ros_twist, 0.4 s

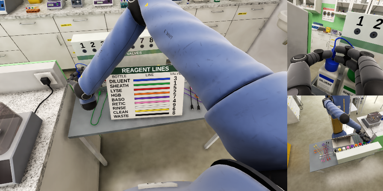R 859 199 959, 98 22 3, 21 -97 15, 4, tips 0 -19 161, 15 8 163, -15 8 162. Base. Camera 130 -21 1509, 62 -16 -77, -25 -97 0

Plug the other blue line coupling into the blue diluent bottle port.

twist: {linear: {x: 0.003, y: -0.001, z: 0.016}, angular: {x: 0.00, y: 0.00, z: 0.00}}
gripper: {position: 0.000}
thumb: {thumb_x: 0.000, thumb_y: 0.000, thumb_z: 0.000}
index: {index_x: 0.000, index_y: 0.000, index_z: 0.000}
middle: {middle_x: 0.000, middle_y: 0.000, middle_z: 0.000}
cmd_vel: {linear: {x: 0.000, y: 0.000}, angular: {z: 0.000}}
